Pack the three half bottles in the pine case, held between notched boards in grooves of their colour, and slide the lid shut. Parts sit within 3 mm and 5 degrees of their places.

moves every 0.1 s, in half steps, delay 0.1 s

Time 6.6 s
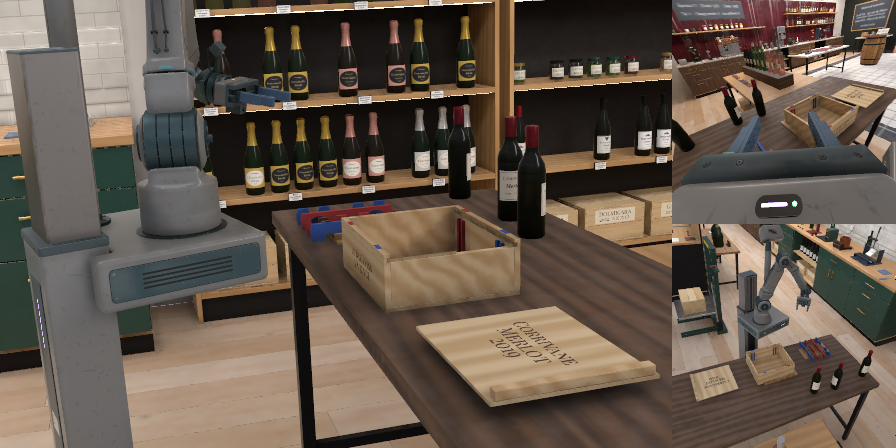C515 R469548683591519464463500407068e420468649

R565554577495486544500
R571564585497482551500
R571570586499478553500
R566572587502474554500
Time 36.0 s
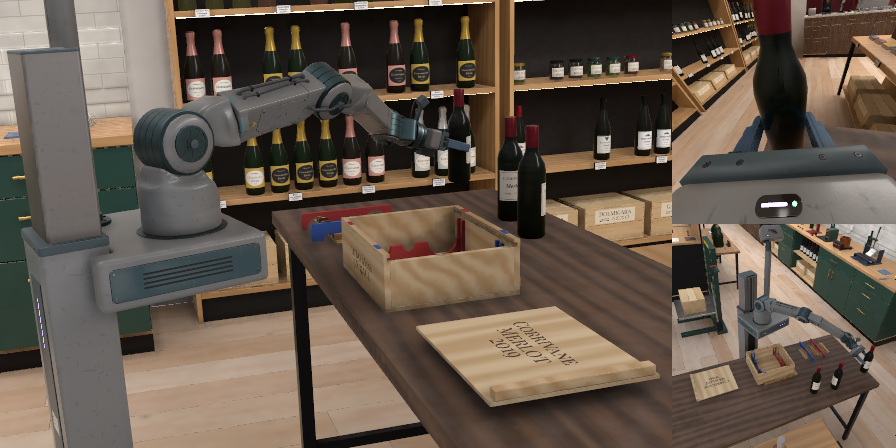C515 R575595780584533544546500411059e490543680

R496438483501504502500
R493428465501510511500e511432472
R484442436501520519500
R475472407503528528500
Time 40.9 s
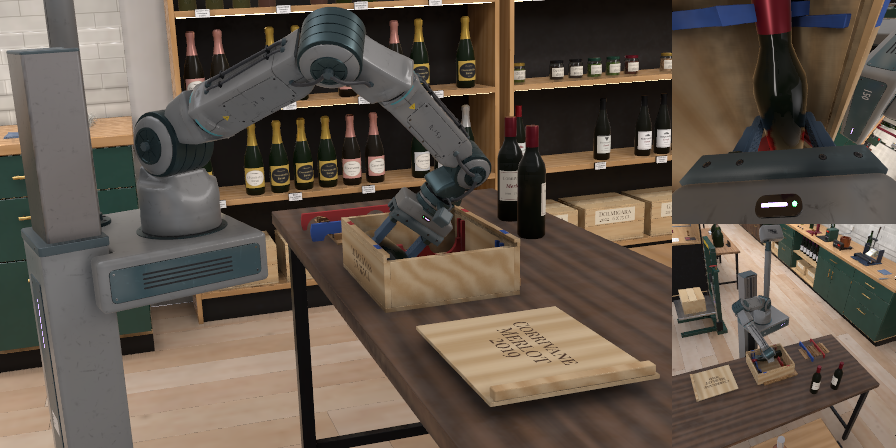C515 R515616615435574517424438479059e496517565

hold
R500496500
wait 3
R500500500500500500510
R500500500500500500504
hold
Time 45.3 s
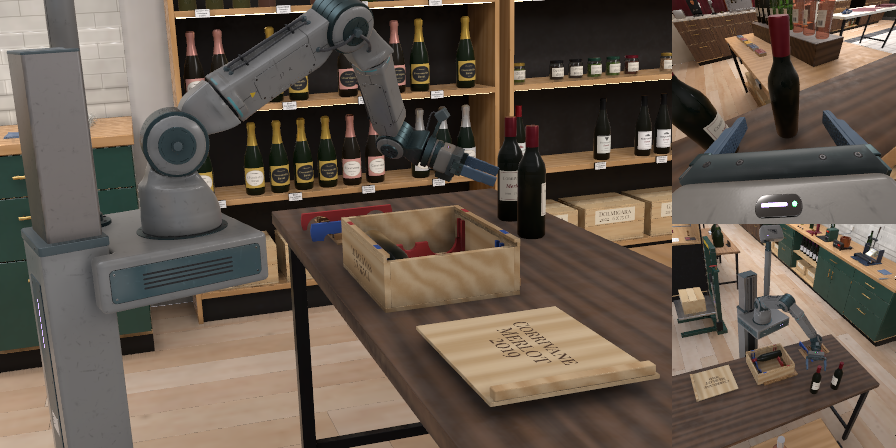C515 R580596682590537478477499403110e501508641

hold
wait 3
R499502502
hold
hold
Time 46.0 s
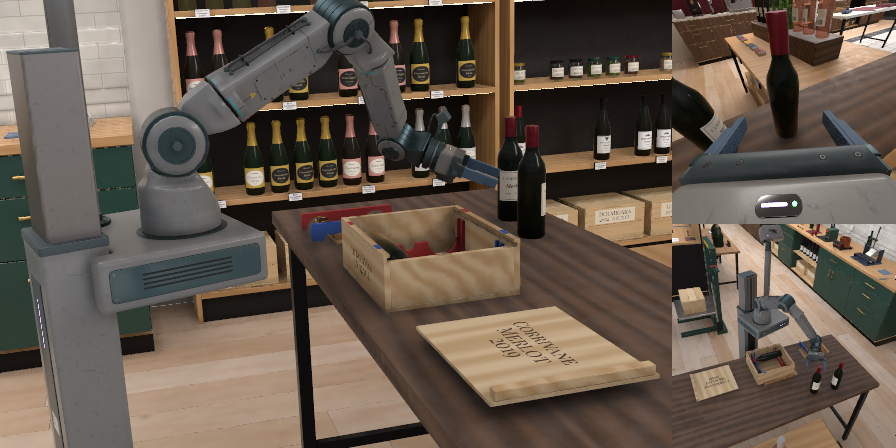C515 R581596682590538478477499403110e501509640

hold
R509504496
R522510493
R542520488e521530491
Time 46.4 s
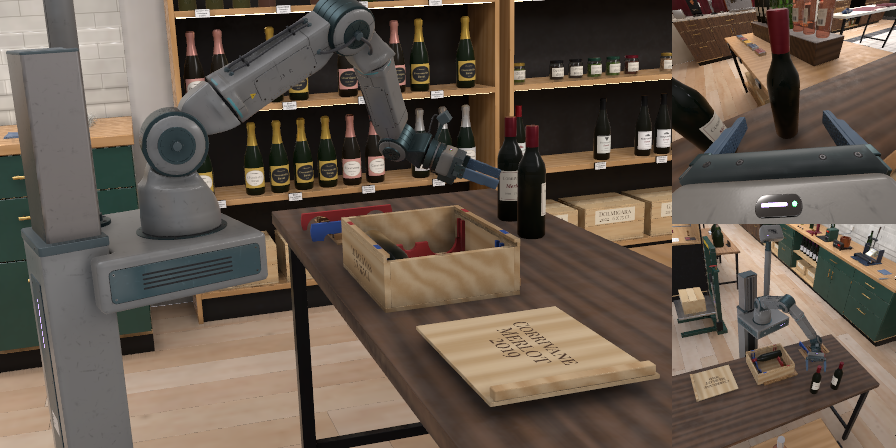C515 R582597682590538478477499403110e502509641

R555526485500500500474
R560532483
R557530486
R547524487
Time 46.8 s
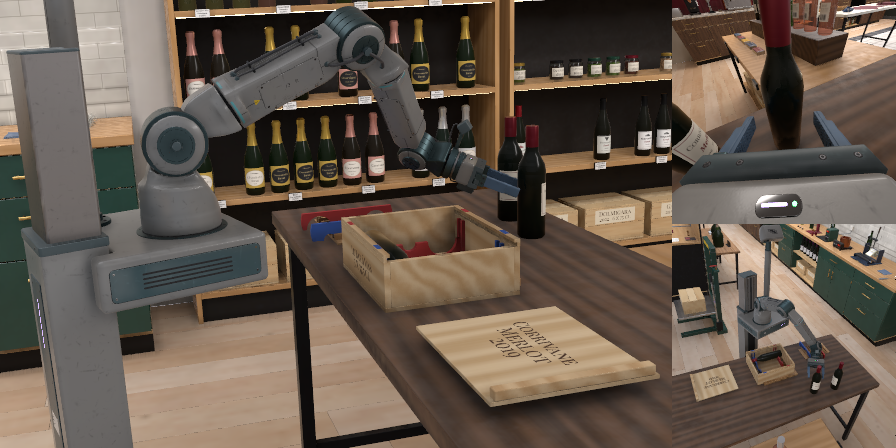C515 R593603679590538478477499403084e506516639

R534516490
R517508496502500499500
hold
R500500500500500500500
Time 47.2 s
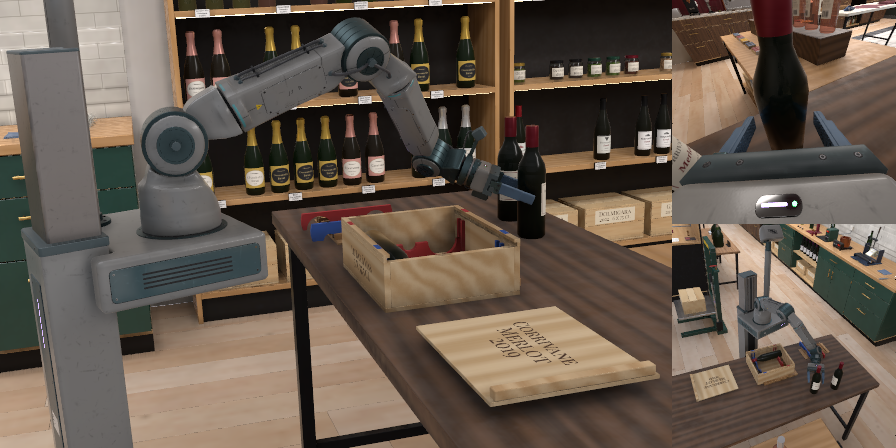C515 R599606677590537478476500403084e508521639

R498500499500500500460
R498500499500500500460
R500500500500500500460
R500498500500500500490
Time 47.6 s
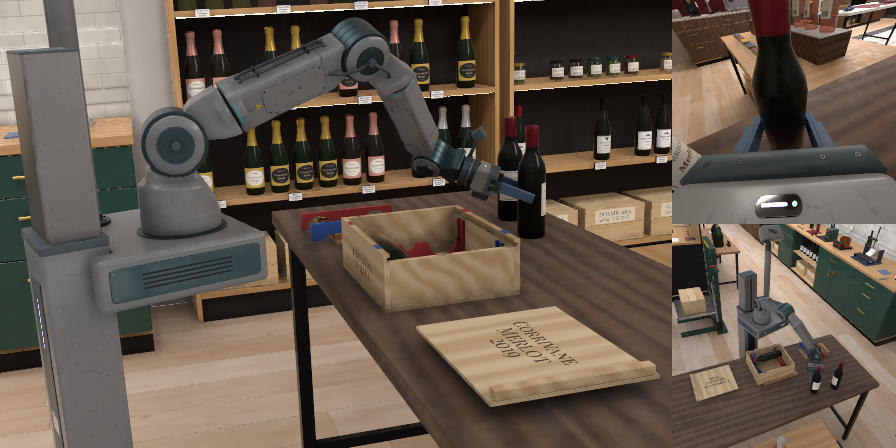C515 R599606677590537478476500403058e508522639

R500498500500500500490
R500490500500500500490
R500476500
R500456500
R500442500e489466487
R498446499
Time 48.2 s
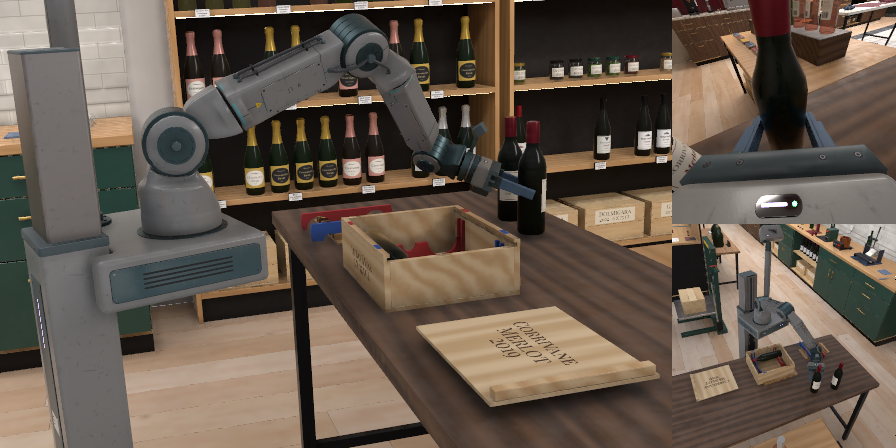C515 R599602677590538478476500403059e507519638

R500460500
R498478499
hold
hold
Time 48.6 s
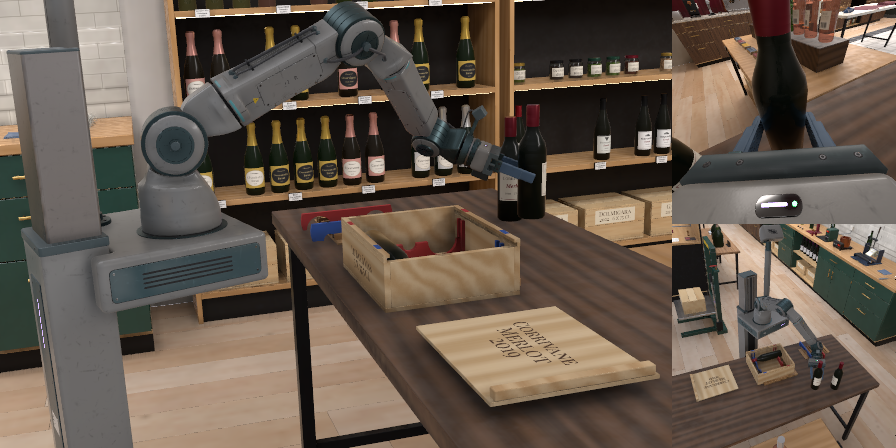C515 R599595677590538478476500403059e506514637

hold
R500484500
R498466499
R493440494504500499500
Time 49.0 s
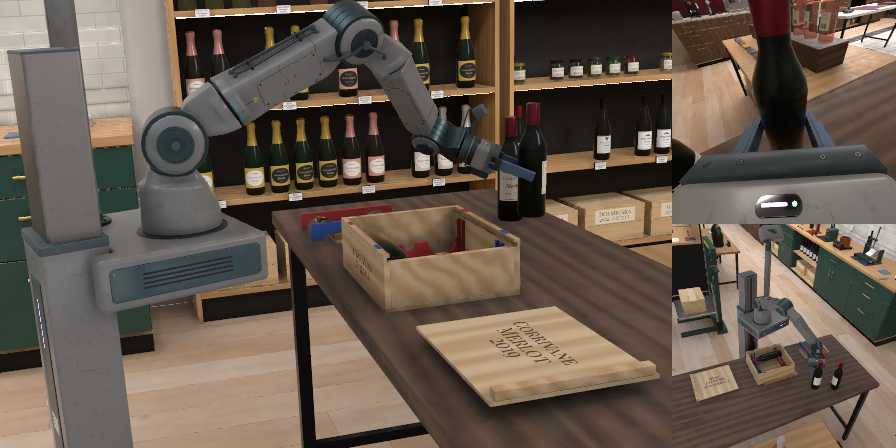C515 R599593677590538478476500403059e505513637

R487426488512500501500e476446467
R477440476524502504500
R466468464535502509500
R454490453546504512500
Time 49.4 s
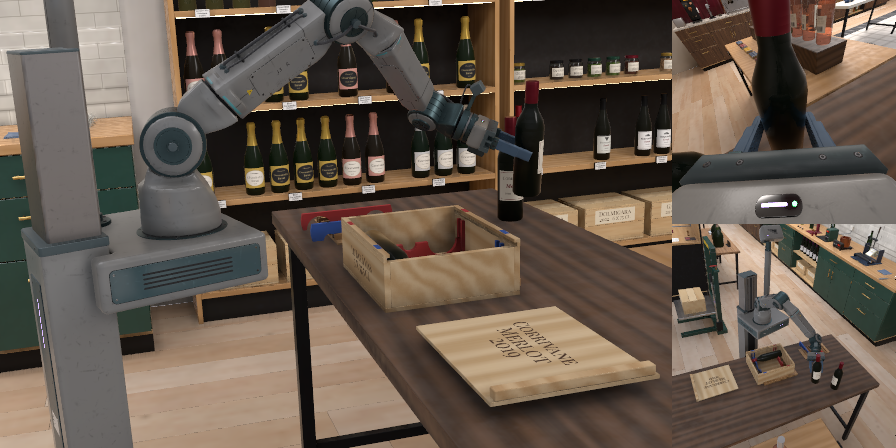C515 R596582674589543482476511404059e501504630

R446496445552504515500
R442498437555506518500e463450404
R438500435557506519500
R436500434559508521500
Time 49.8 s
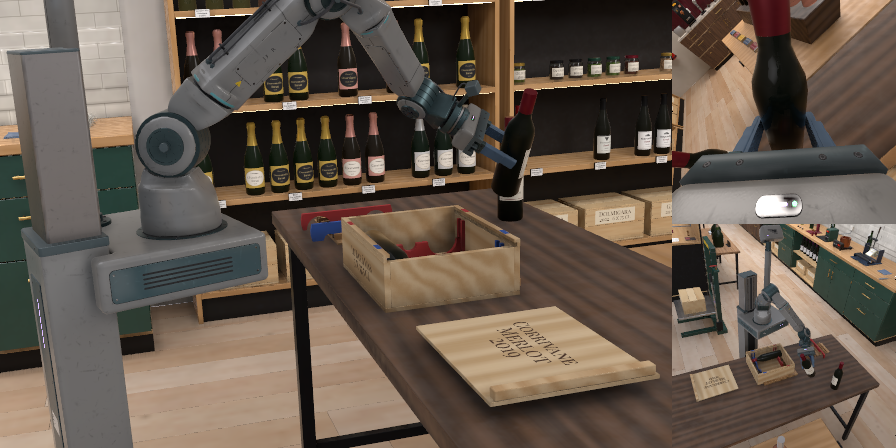C515 R585581663582557498469542415059e494492614

R433502433556508523500
R431500431555508527500e444472399
R430502426555510529500e441482392
R427502421552510530500
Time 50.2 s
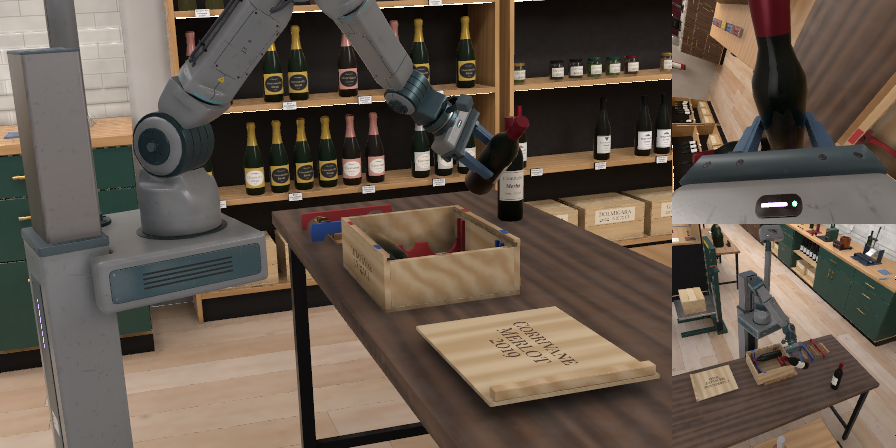C515 R572581649572567519455565439059e483485593

R425504421552510532500
R425504423547510535500
R430504426543510534500
R441506439534508529500
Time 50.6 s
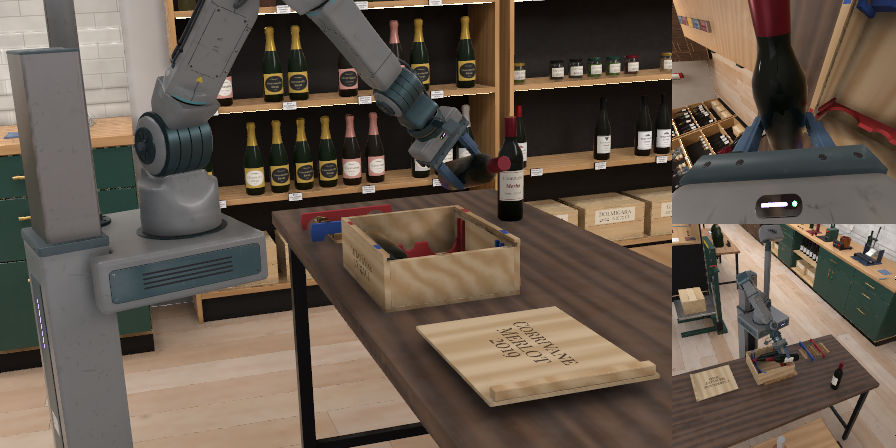C515 R558582633557572539436569467059e469482575

R454514453525506523500
R471538470517502515500
R482562481510502509500
R493562488
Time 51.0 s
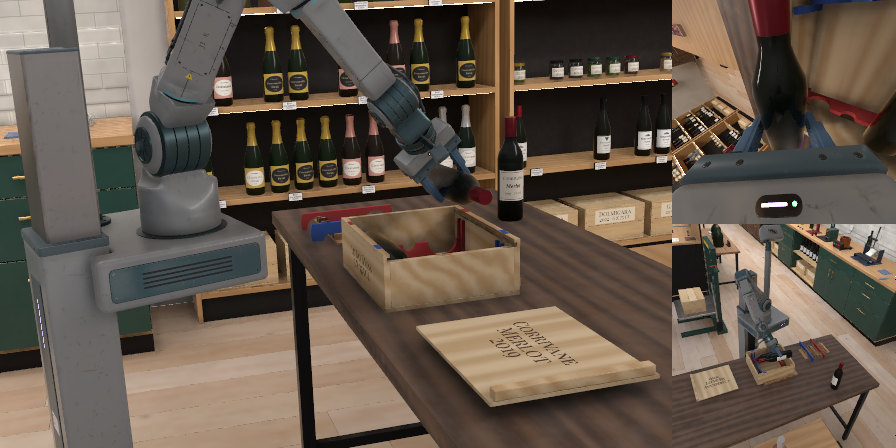C515 R549588624548573549425563479059e464480572

R497542497504500501500
R498516501
R498502499
R498496499500500500500
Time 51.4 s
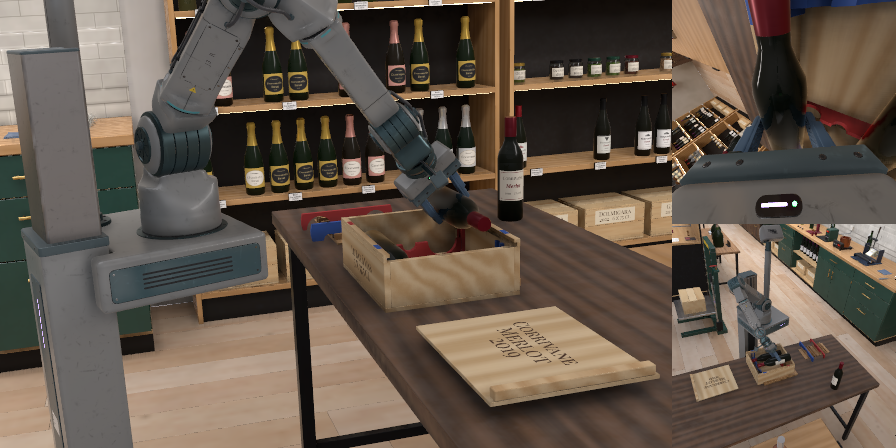C515 R549596623547573550424563481059e468490561

hold
hold
R498510499
R498526499
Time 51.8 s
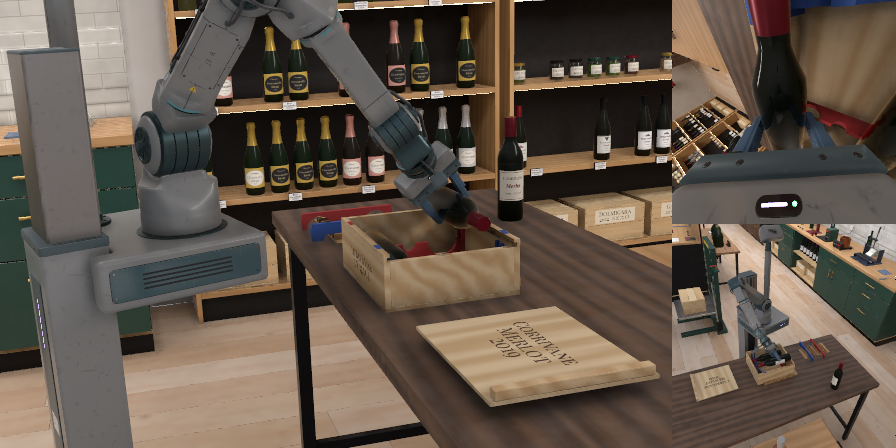C515 R549596624547573550424562481059e468489562

R500544500502500501500
R501552498
R500554500
R502548501
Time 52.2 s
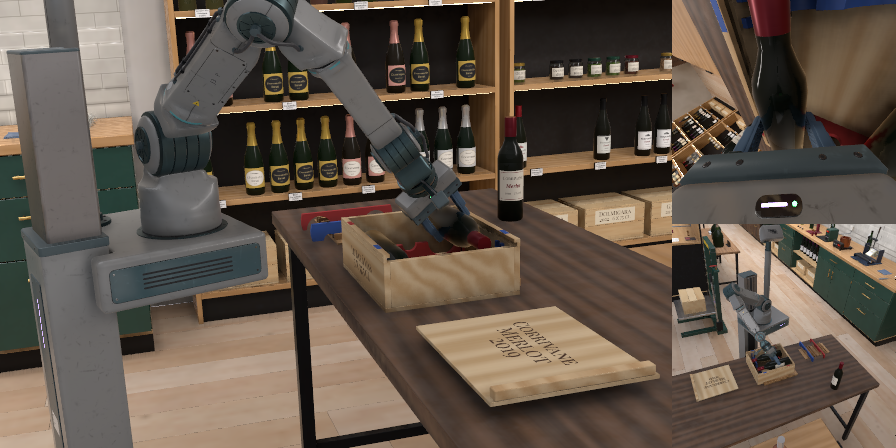C515 R549606624547573550424562481059e472500553

R502540501e516558471
R502534501e513546481
R500524500
R500514500
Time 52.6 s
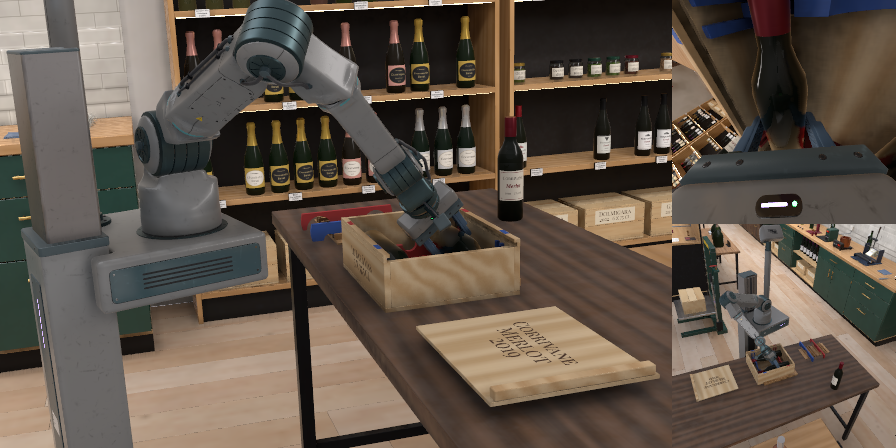C515 R550615624547573550424562481059e476513546

R498504499
hold
hold
R500496500500500500500
hold
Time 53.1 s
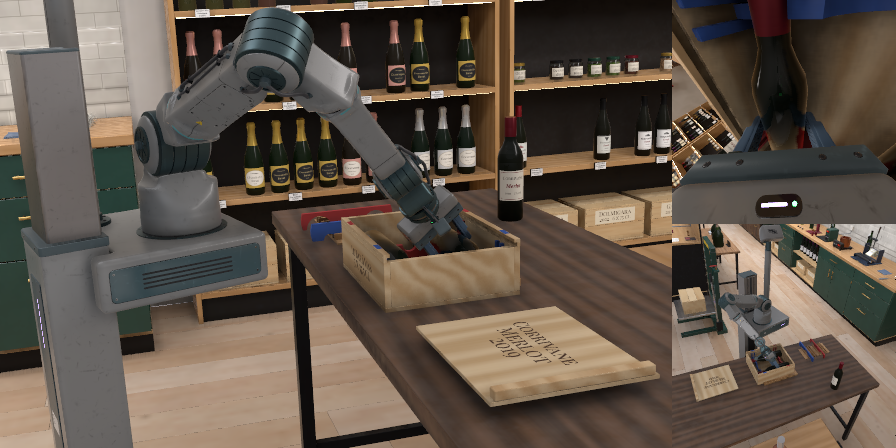C515 R550616624547572550424562481059e476516544

hold
hold
R500500500500500500510
R500500500500500500504
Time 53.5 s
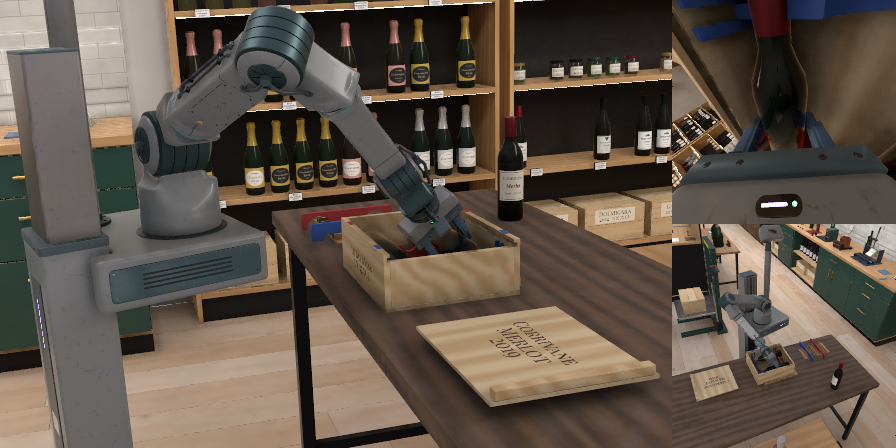C515 R550616624547573550424562481059e476516544

hold
hold
R496498499
R488488497
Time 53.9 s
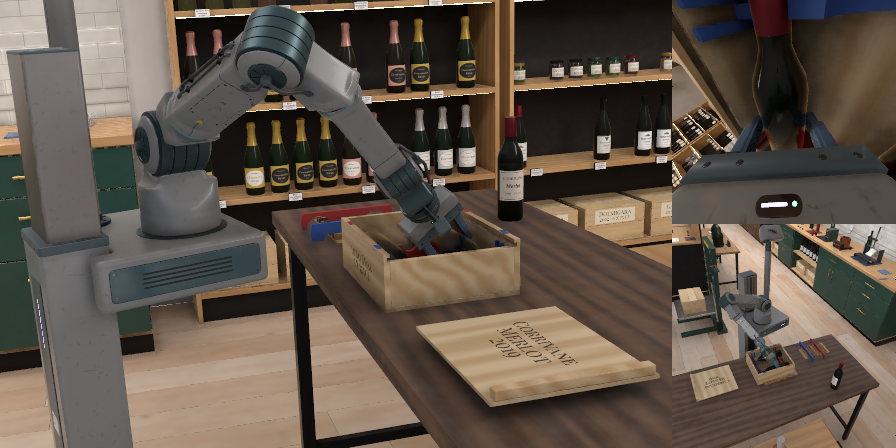C515 R550616624547573550424562481063e476516544

R479472494
R473450493
R474428495
R486408498
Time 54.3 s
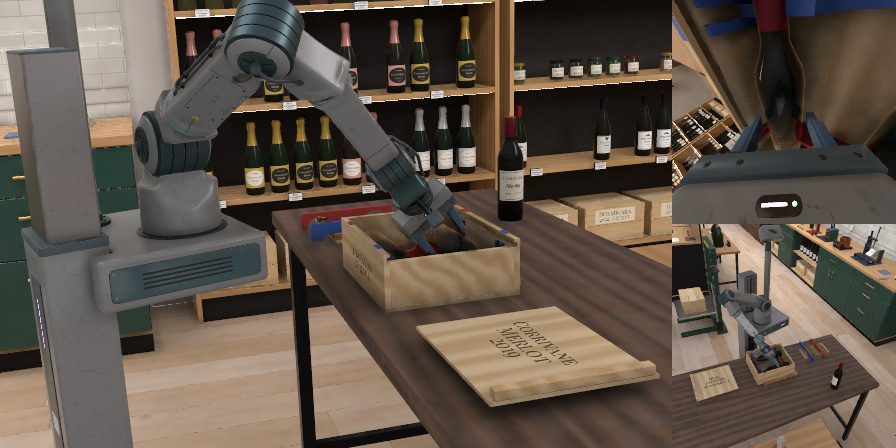C515 R546610623547573550424562481063e472510545

R496396501
R501392502e451364632
R502398507496498499540e450390628
R504414516491494496540e456424604
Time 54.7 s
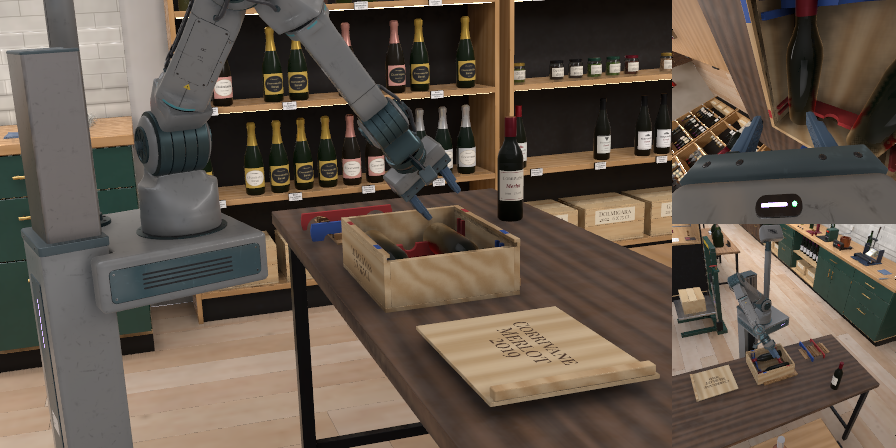C515 R544590622547573550424562481063e462483565

R509440529484490490540e474454578
R516474550475484483515
R521500570467478477500
R525512587458472471500
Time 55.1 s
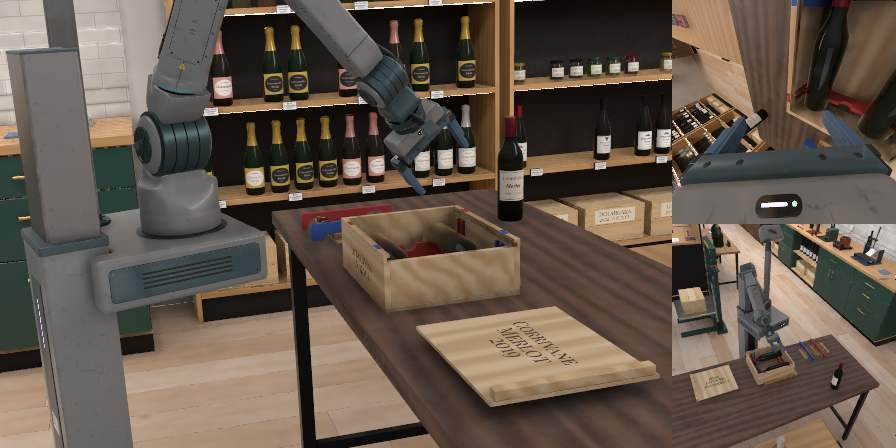C515 R546577628549575545430565469110e457472582

R528514598453470465500
R531514605450470462500e562514557
R534514608452472461500
R535512612452472461500
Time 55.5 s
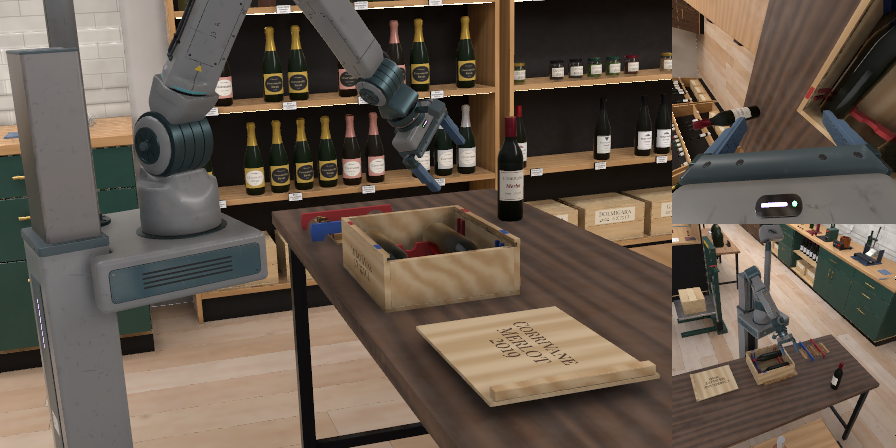C515 R551580648558575532455563437110e467474590

R535514614453474459500
R535516619453474457500
R535518621456474456500
R536518623456474454500
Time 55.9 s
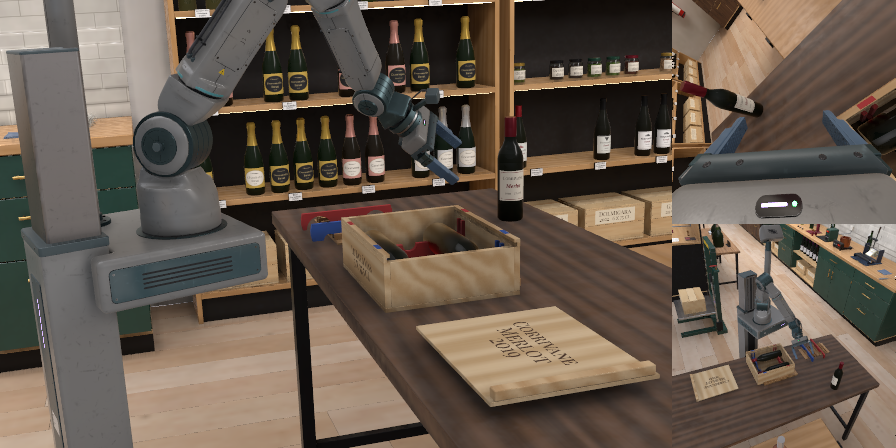C515 R558584671574564521486545412110e482481608

R534518624459474452500
R533520620462476455500
R530522607467480459500
R529528586476484467500
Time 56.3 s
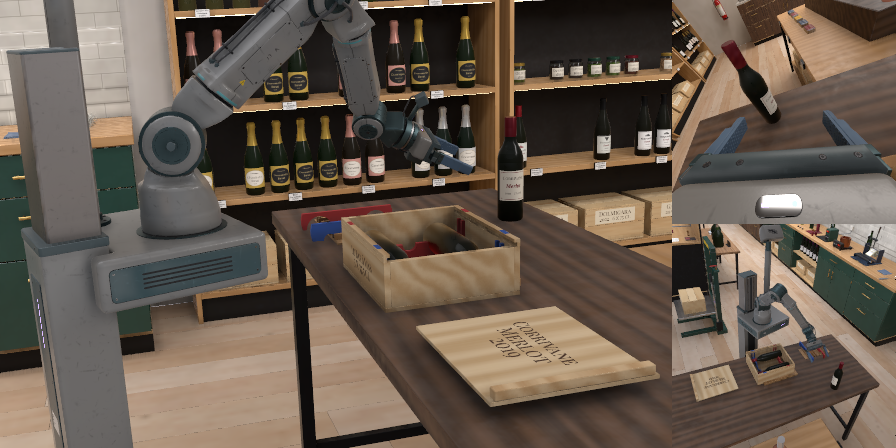C515 R565588696588544520514517402110e495495630

R533542564483488477500
R541562540491494487500
R542570521496498493500e537580526
R532558510
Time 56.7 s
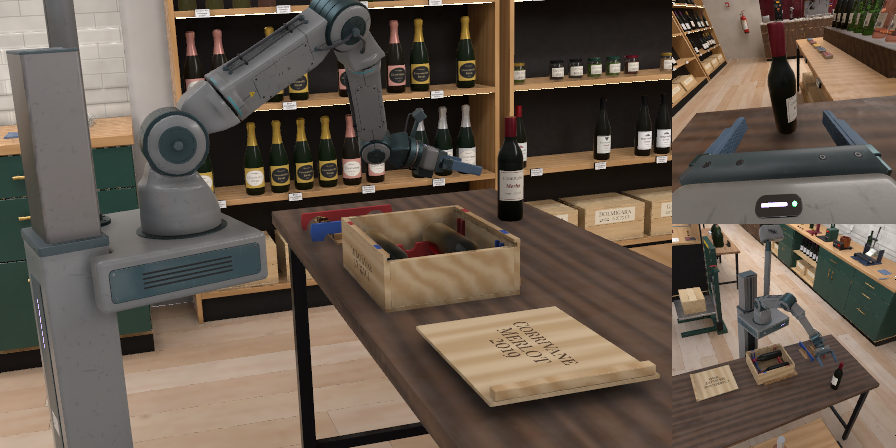C515 R572596711593530522524500403110e501510644

R520536503
R508516500
hold
hold
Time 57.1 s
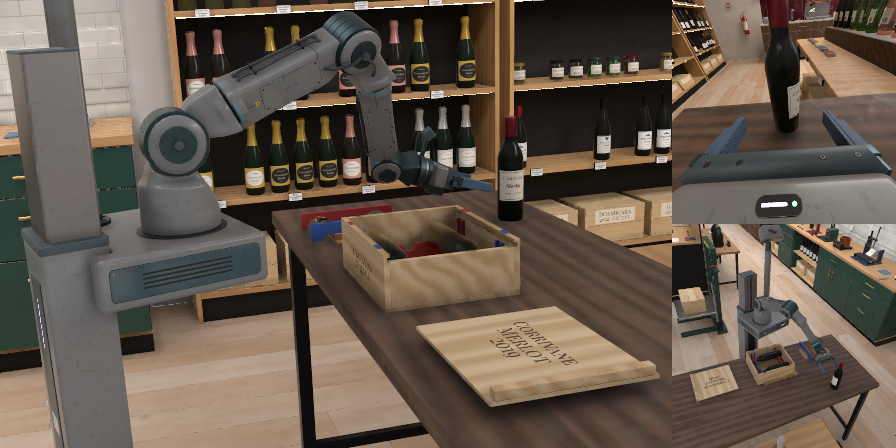C515 R576605713593529522524499403110e505519646

hold
R512504503
R525510507
R543520509
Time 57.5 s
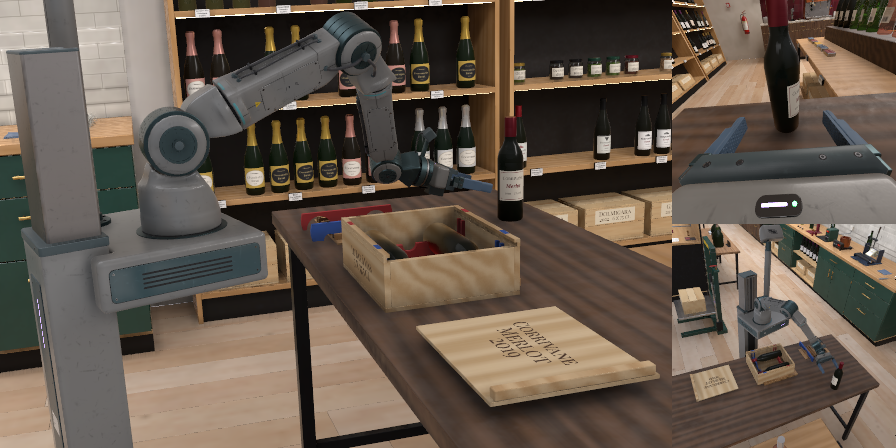C515 R577605713593529522524499403110e505519646

R555524512500498500474
R562528514
R562526514
R551520511e512542503
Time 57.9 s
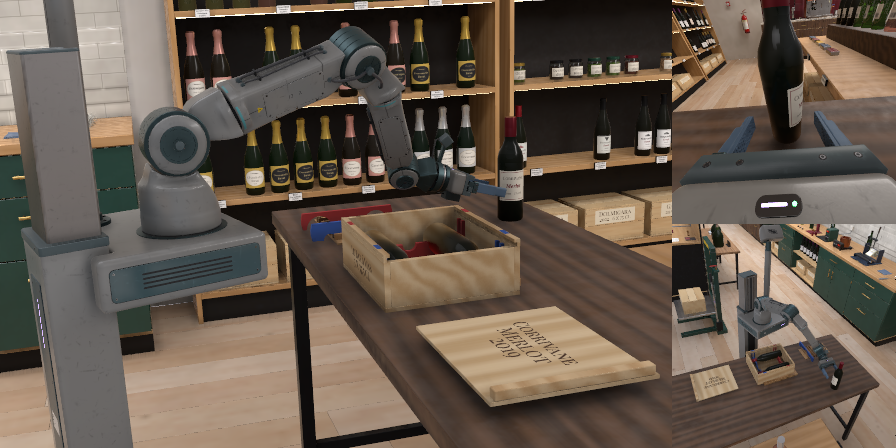C515 R588610715593529523524499403084e507527648

R535514507
R518508503
hold
hold
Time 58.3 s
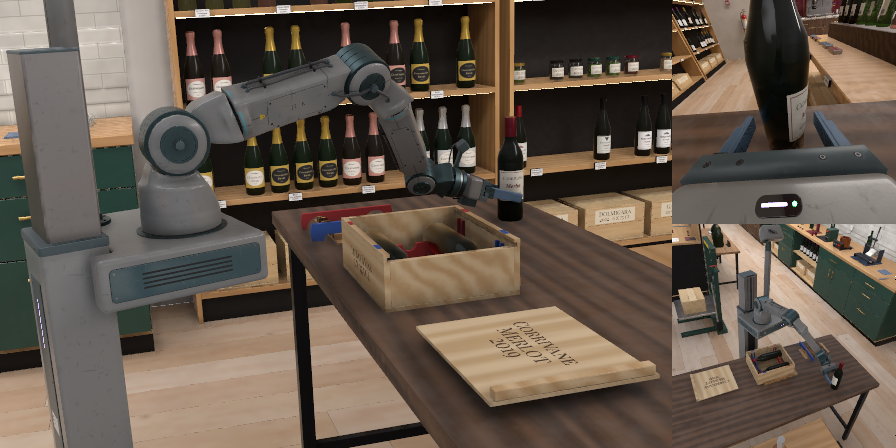C515 R596614717593529523524499403084e509534649

R498498499502500501460
R500498500500500500460
R500498500500500500460
R500500500500500500490
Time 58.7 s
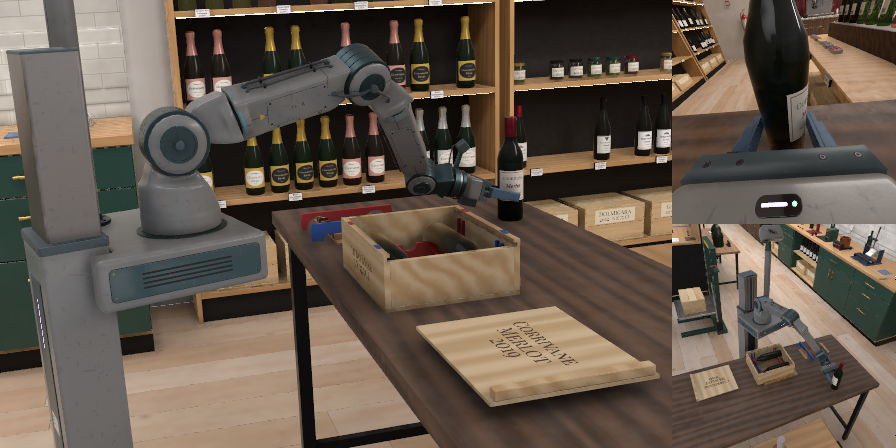C515 R596614717593529523524500403058e509534649

R500498500500500500490
R500490500500500500490
R500478500
R500456500
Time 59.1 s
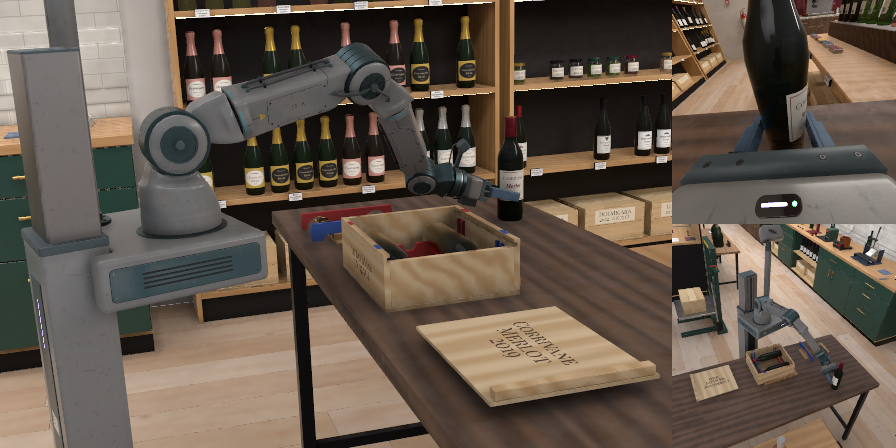C515 R596613717592530523524500403059e509533649

R500440500
R500444500
R498462499
R501480498
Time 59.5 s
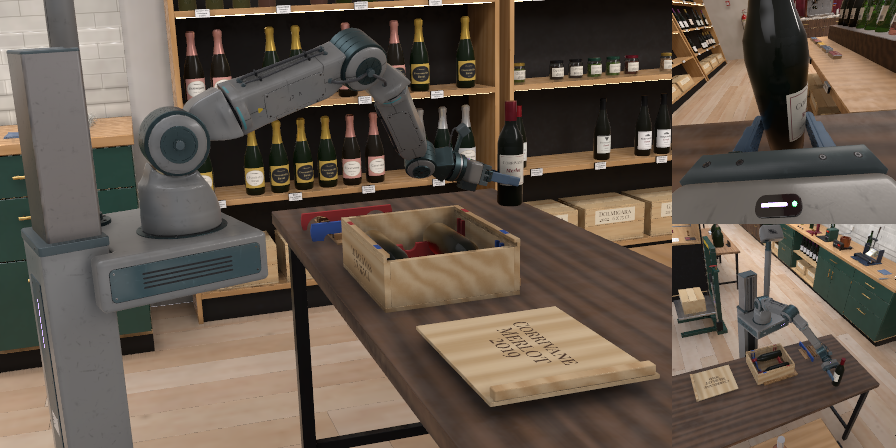C515 R596604717592530523524500403059e507526648

R501490498
hold
hold
R498482499
R497466497e497480489
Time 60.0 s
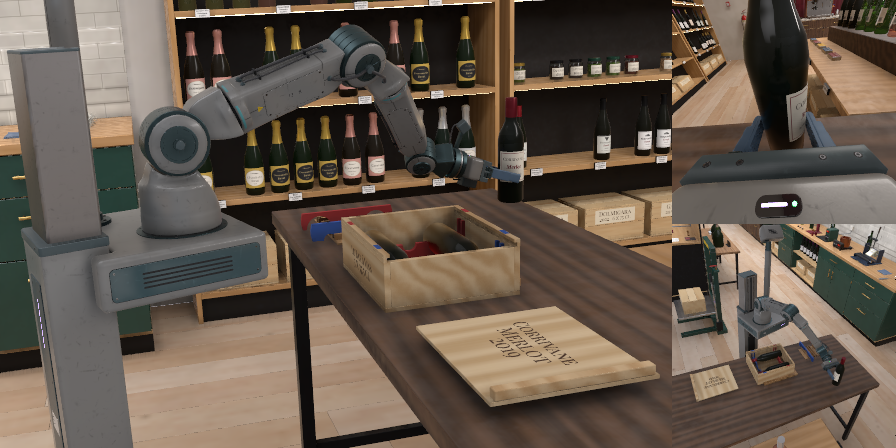C515 R596603717593530523524500403059e507525648

R493440488496498501500
R486426474490494506500
R476432450482490512500
R466456425474484520500
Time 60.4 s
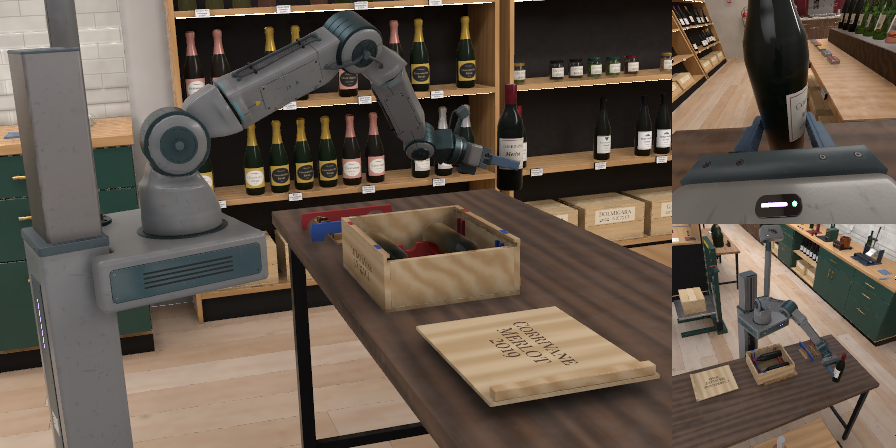C515 R595593715591533524526497404059e504515644

R455476402467480524500
R447482387464476528500
R440486379461472529500
R439486377463470530500
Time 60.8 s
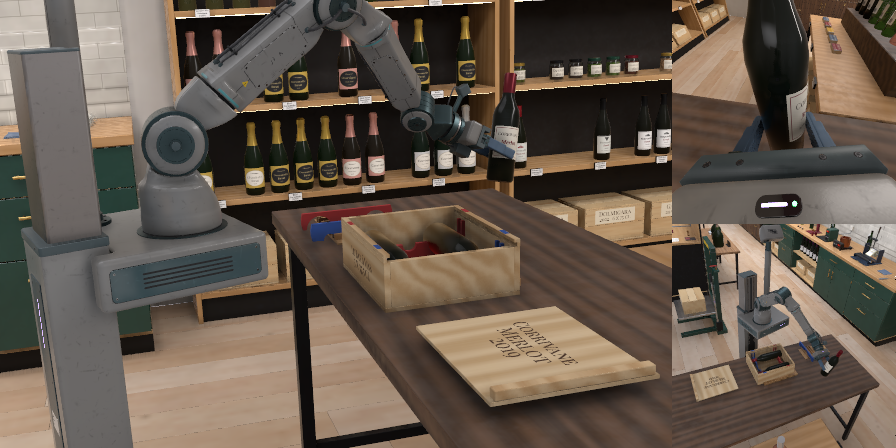C515 R586587697580553527542482411059e494495633

R439486375463468530500
R437484376466466528500
R437482376468464527500
R437486374471462525500
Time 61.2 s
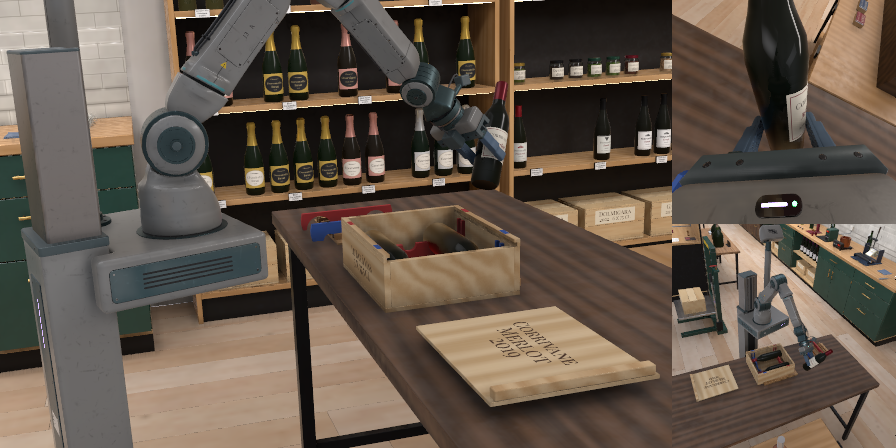C515 R574584672560575527566472430059e478480629

R438488372475460525500
R438488372477458525500
R437488374479456524500
R437488374483454525500
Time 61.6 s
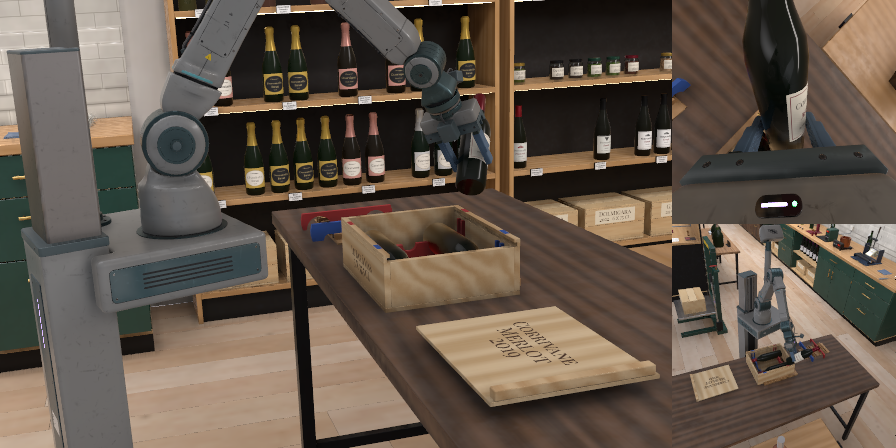C515 R562582646538589525587475458059e470474623

R436490374488452524500
R437488374490450522500
R439490385494450521500
R444494397499454520500
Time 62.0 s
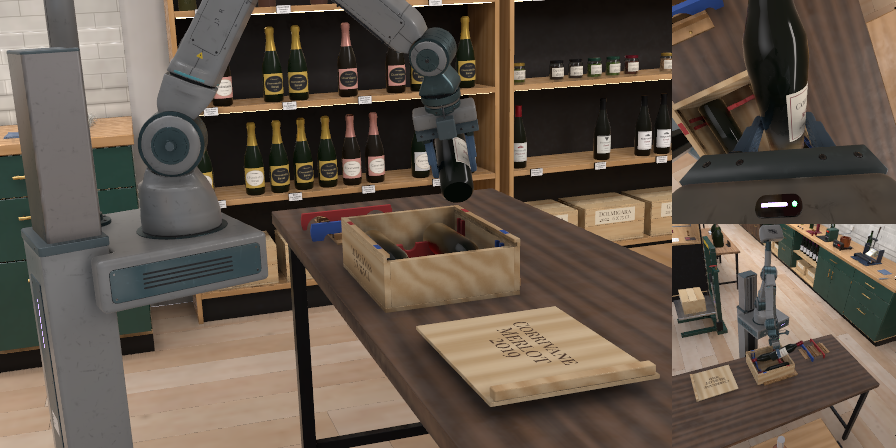C515 R549580621515596525599486493059e468472614

R454504414501462519500
R466516433502470515500e529518485
R478544459502480509500e539524494
R487568478501488504500e548530500
